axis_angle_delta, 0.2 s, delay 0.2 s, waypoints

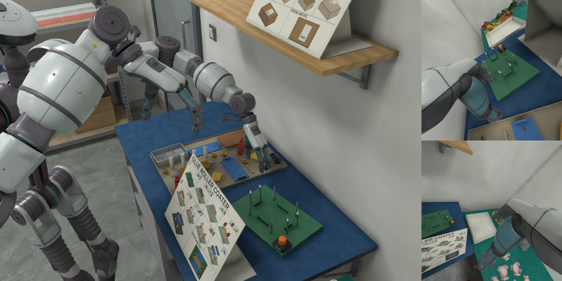R 637 -106 646, 0 1 -100, 100 0 0, 119, tips 21 -14 152, 30 130 154, 6 130 155. L 693 432 136, 1 0 -100, -80 61 -1, 85, tips 21 -5 153, 30 -111 155, 6 -111 154. Base. Camera 1058 -808 1118, -34 76 -56, 92 38 -6

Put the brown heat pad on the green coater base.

right position: 0.0 0.0 0.0; rotation: -0.97 -0.23 -0.05 0.3
left position: -6.2 10.1 0.0; rotation: -0.10 0.26 0.96 0.8; gripper: 8.5; thumb: 0.0 0.0 0.0; index: 0.0 0.0 0.0; middle: 0.0 0.1 0.0
base: 0.0 0.0 0.0
